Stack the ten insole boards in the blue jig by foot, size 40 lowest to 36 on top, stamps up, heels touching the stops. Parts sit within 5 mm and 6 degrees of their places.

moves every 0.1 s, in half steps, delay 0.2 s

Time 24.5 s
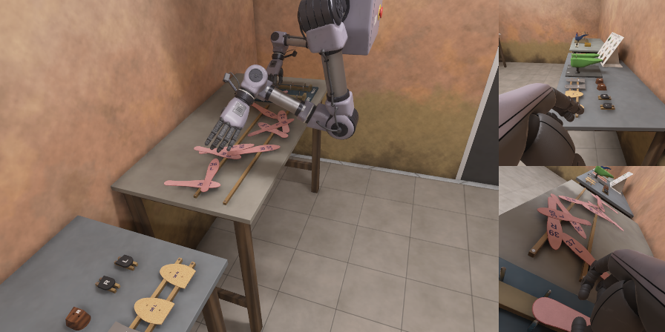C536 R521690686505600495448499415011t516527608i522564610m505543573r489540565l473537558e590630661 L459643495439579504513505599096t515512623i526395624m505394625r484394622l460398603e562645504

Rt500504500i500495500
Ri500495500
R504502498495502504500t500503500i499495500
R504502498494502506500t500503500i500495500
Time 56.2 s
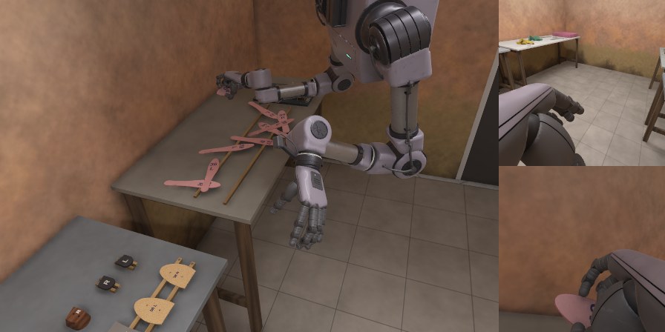C536 R459654607445579528455444570019t515522609i523568610m505543568r488541560l473539555e577640587 L503643393444579474465506593096t515512623i526395624m505394625r484394622l460398603e588645452

B521459435
B523455428
B524452424
B524451423
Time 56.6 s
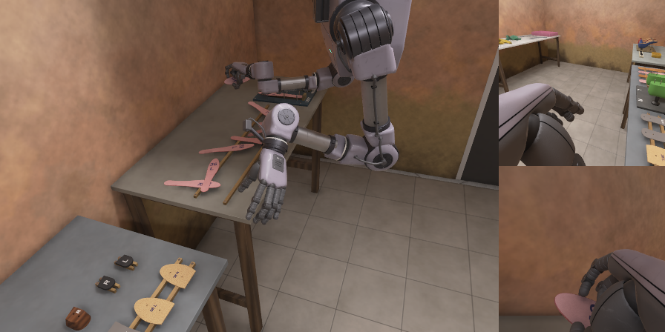C536 R467654634449579535465444575019t516522608i523569610m505543568r488541560l473539555e582640597 L481643417441579482478506597096t515512623i526395624m505394625r484394622l460398603e575645462

B523454427
B521458434
B517465445
B514472456
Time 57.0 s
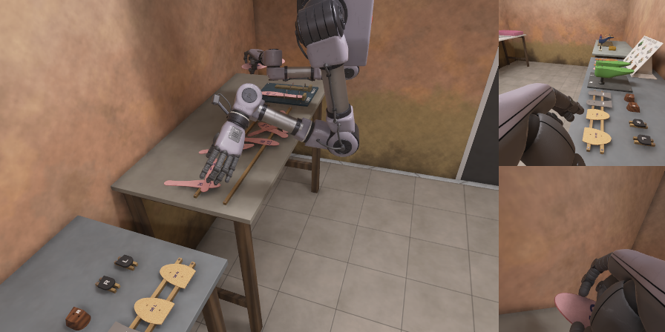C536 R488653675458579545482444581019t516522608i523569610m505543568r488541560l473539555e592640613 L454643460439579495500506600096t515512623i526395624m505394625r484394622l460398603e556645482

B510482470
B505491485
hold
hold
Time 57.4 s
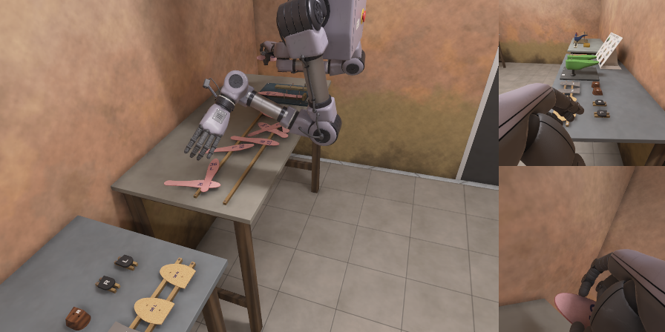C536 R506653697465579550493444583019t516522608i523569610m505543568r488541560l473539555e600640622 L443643489439579504513505599096t515512623i526395624m505394625r484394622l460398603e546645497

hold
hold
hold
R501508505497506498500
